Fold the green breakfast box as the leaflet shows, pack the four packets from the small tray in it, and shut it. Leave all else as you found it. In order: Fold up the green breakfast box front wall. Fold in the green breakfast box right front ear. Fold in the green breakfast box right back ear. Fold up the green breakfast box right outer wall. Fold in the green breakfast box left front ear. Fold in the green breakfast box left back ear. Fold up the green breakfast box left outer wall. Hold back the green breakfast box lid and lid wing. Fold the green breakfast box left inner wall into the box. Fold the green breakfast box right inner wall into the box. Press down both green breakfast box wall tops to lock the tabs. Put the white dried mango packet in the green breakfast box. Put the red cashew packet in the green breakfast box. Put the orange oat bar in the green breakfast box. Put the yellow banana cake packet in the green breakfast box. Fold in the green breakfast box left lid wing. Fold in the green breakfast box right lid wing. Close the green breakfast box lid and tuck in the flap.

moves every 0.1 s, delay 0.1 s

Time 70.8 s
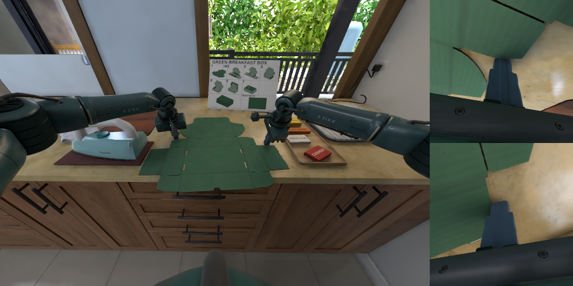C536 R553595371498594533497467594000e603545295 L456595384498592538402505483000e411536305 E500536

R504507464497505499500 L508507482497505500500
R504507467497505500500 L508507482497505500500
R503507469497504500500 L508507484497505500500
R503507473497504499500 L508507486497505499500
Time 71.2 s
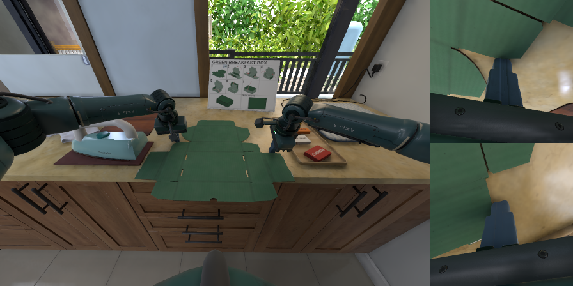C536 R554595359501594533503467594000e610545289 L458595379500592539401504490000e408535304 E500536

R502507476497503499500 L507507487497504499500
R502507482496502500500 L506507489
hold
L503507494497501500500
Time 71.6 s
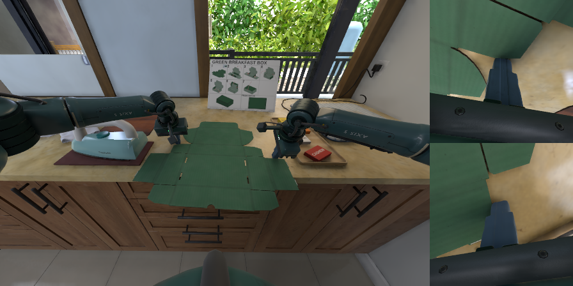C536 R555595354502594533506467594000e612545287 L460595377502592538400505493000e407535303 E500536

hold
hold
R501492500497501501500 L508488488498501500500
R501478507497501504500e497488502 L515472479500501500540
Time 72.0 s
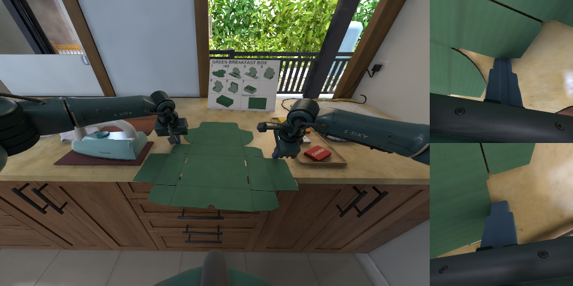C536 R555594353501595531507469595000e612545287 L461593374502593537400504494000e406534303 E500536

R500472517499503511500e499490500 L521469468503502500540
R499479522498504517500 L525483455504503501540e493482492
R500486524498505520500 L528492450505503501540e496483494
R500490524498505521500 L529496449505502501540e501486497
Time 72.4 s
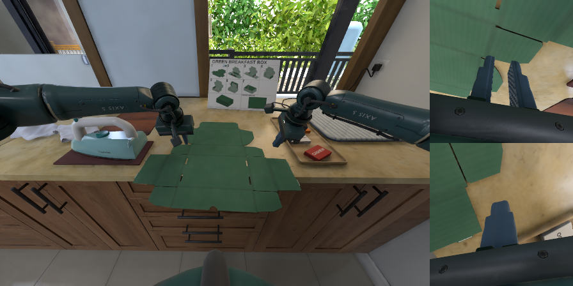C536 R555585362482594529518474595000e612543287 L471584357502590543400503498028e404526299 E500536

R500493523498505521500 L528499448505503501540e507490500
R499493523499504520500 L529498448505503501540e512488502
R498493522499504520500 L529498448505503501540
R498494521499505520500 L529499448505503501540
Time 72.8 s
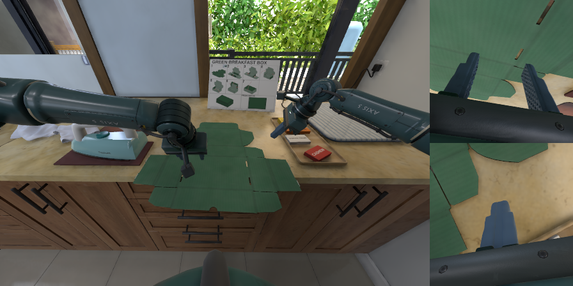C536 R554581372456585528531485594000e610547289 L483583335502586551400501502064e409521300 E500536

R497497521499505520500 L528501449505503501536
R496498521500504521500 L527505450504503501500
R495501519501503521500 L523518459503502500500
R492505517502503520500 L516530470503501500500
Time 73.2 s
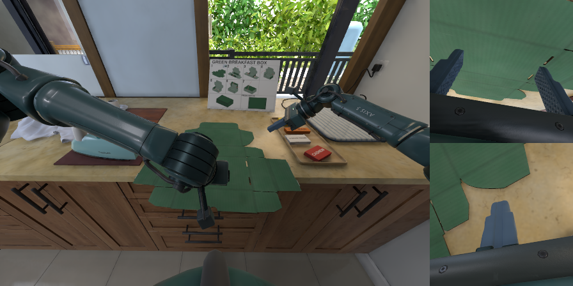C536 R552580381433568531539497592000e608553291 L494586314503582557400500506100e424518305 E500536

R487512514505502520500 L508530484
R484517509507501518500 L503522495e513509506
R490513504505500511500 L500518501
R494505502502500505500 L500516502
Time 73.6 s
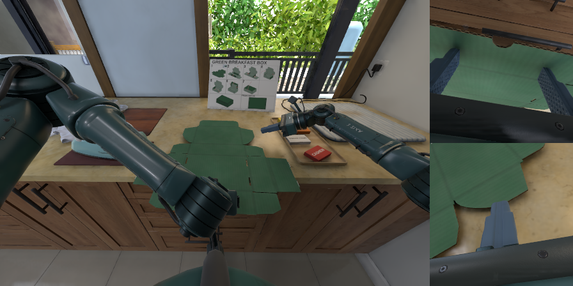C536 R547586385419547536541500591000e606564291 L497597310504581558400500507100e432523308 E500536

R486505503502499505500 L500512502
R473508504504498508500 L500506502
R464508506505497511500
R460505507505496512500
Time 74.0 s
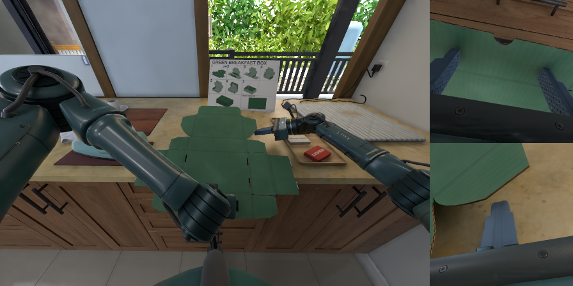C536 R537588387414536535538500593000e600570293 L496601311503582558400500507100e433525309 E500536

R463503507504496509500 L500500500
R471501506502497505500
R484500503501498503500 L500494499
R494500501 L500488499
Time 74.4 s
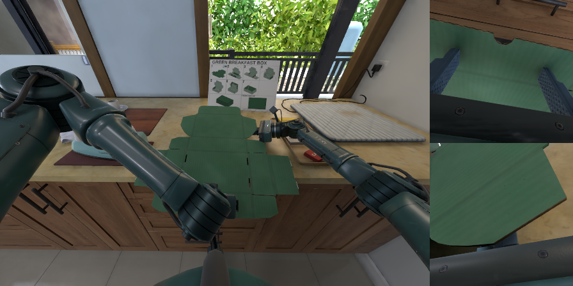C536 R525589389409526532533500594000e592574297 L497600311504582558400500507100e433525308 E500536

R500500500500500500500 L500484499
L501481503501501500500
L506475518505501500500
R500500500 L513472535509500500500
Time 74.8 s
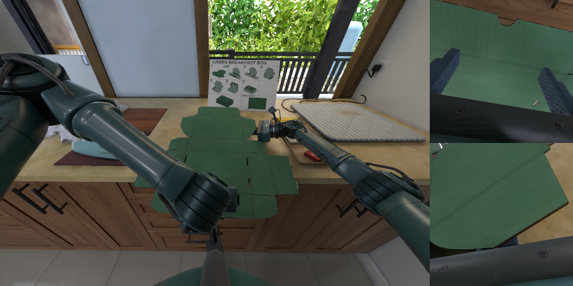C536 R525589389409526532533500594000e591574297 L498591314504580560400500507100e431520307 E500536

L516481549511499499500
L517493555511500499500
L514509552510501500500
L512520543508501500500
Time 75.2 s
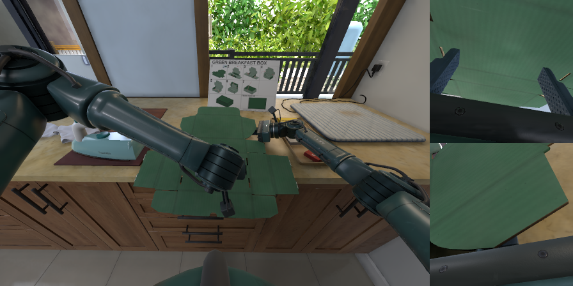C536 R525589389409526532533500594000e591574297 L504587335504570571400499507100e434521307 E500536

R500500499 L507525525505500499500
R500500498 L502524508
L500517500
hold
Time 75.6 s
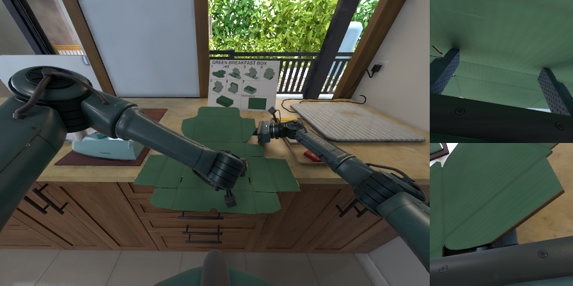C536 R525589389409526532533500594000e592574297 L506594342505565576400501506100e436526310 E500536

hold
hold
R499484492500494501500
R498469483500489503500
R498464476500484502500
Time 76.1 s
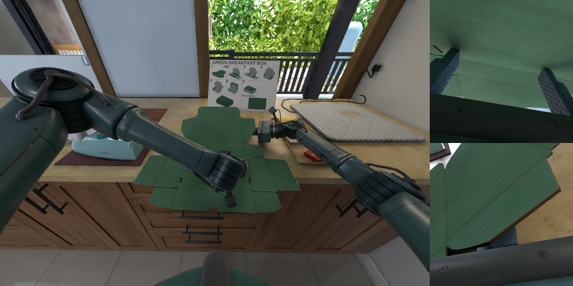C536 R525585386407524527528500596000e593572297 L506593342505565576400501506100e436526309 E500536

R498469472500481500500
R498475468500481498500
R498481463500483496500
R498488460500485493500
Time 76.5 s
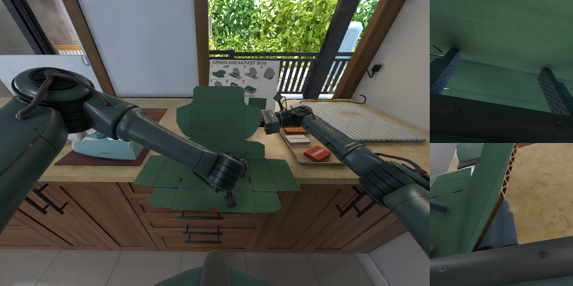C536 R524572373403526502502499600000e595567298 L507593342505565576400501506100e436526309 E500536

R497494459500487491500
R497501460500490487500
R496507461501492482500
R496513463502496478500
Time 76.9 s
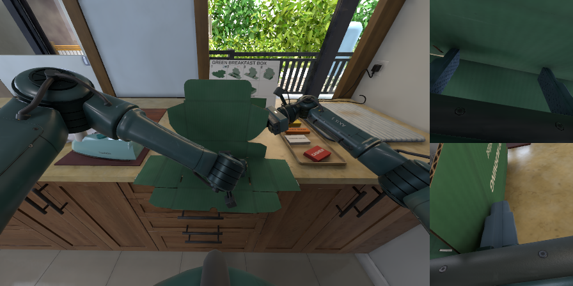C536 R523570355410541487486500599000e602563294 L507593342506565576400501506100e436526310 E500536

R497516468503500478500
R497514478502502483500
R496510489501503489500
R496507497500502493500
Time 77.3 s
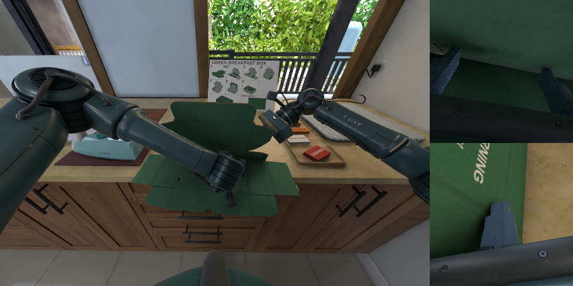C536 R522575344424564489485499599000e608558290 L506593342505565576400501506100e436526310 E500536

hold
hold
hold
R497496521498504506500
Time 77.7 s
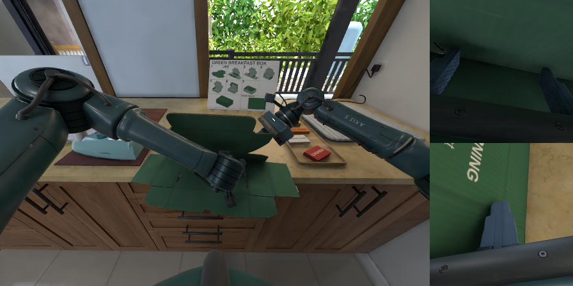C536 R523576343426566489485499599000e608558290 L506593342505565576400501506100e436526310 E500536

R499491541498507514500
R501497551498509515500
R503505551499510513500
R505512550500511512500
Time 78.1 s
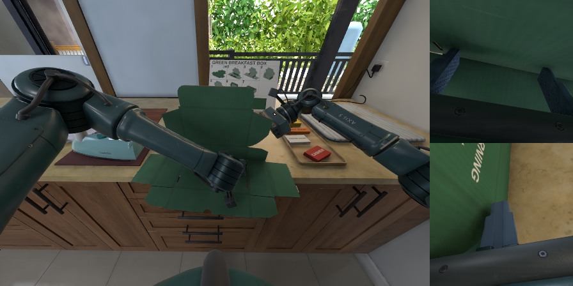C536 R524573358415552494493500600000e601562295 L506593342505565576400501506100e436526310 E500536

R510514546501511509500 L498510498495500502500
R530507529500508499500e498493503 L493501499488500502500
R551497509501503488500 L489492498479499503500
R556491491506499480500 L488489499475499503500
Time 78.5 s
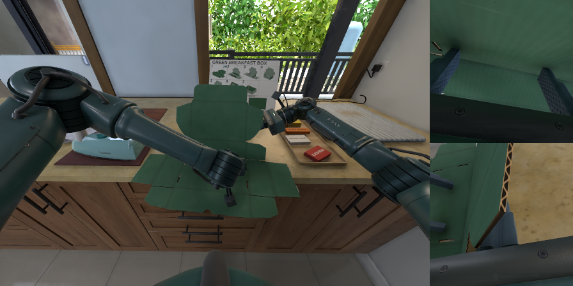C536 R533577372412548504505500600000e600560296 L505593342504573568400500506100e432524308 E500536

R546492480511495477500 L490493499473499502500
R529494474516492476500 L490498500473499501500
R515496471519490477500 L490501500473500501500
R506497468520489478500 L490502500473500502500
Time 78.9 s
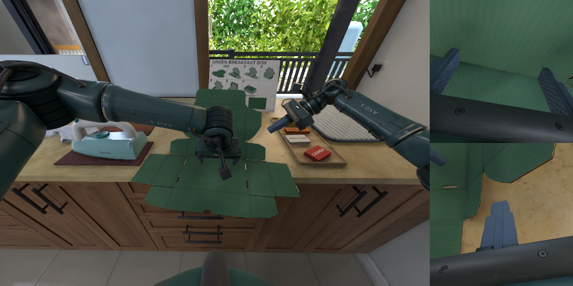C536 R550574363432573510494481598000e612552287 L500590342501594535400500505100e427525308 E500536

R500497466520488479500 L490502500473500502500
R494498465520486479500 L491502500473500502500
R489499463519485479500 L490503501473500501500
R483501460517484479500 L490507500475500501500
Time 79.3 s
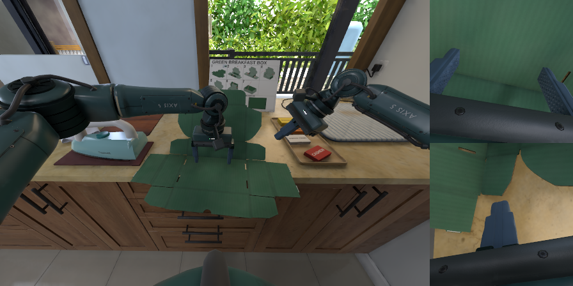C536 R549573348455586525467459585000e619548278 L496590342499600495400499506100e431532310 E500536

R478502457515482479500 L490512500479500501500
R471504455512480479500e494487508 L494517500487500501500
R464507454510480479500e484487521 L498519501
R460508454507480480500e473487532 L499515500
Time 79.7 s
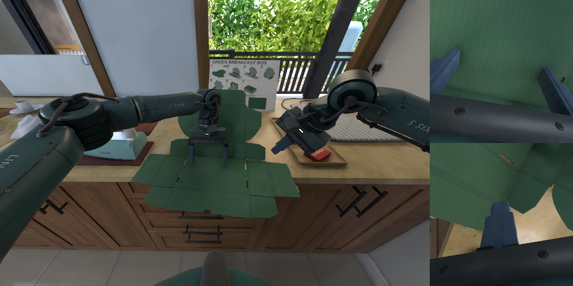C536 R539574330476590535433458562000e617544281 L493595342499595469400500506100e436539312 E500536

R458511457504481481500
R456512459502481482500
R455512460502481483500
R455515462502482484500
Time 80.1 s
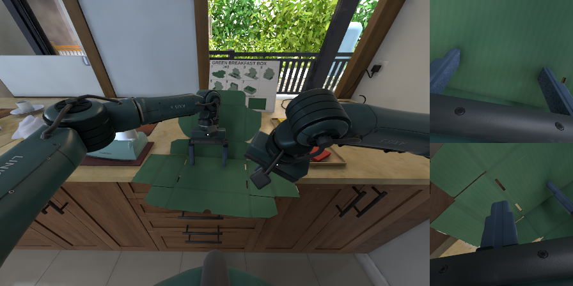C536 R520579311492592537410477536000e596538300 L493595343499595470400500506100e436539312 E500536

R455518464503482485500e422474529
R454526470504483487500e420477520
R458530478504485489500
R474521488502491494500
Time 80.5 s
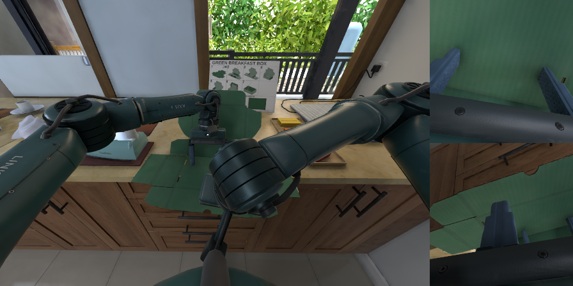C536 R501588296502590543401497511000e563531310 L493594343499595470400500506100e436539312 E500536

R491508497
R499501501
hold
R499502502500500500500
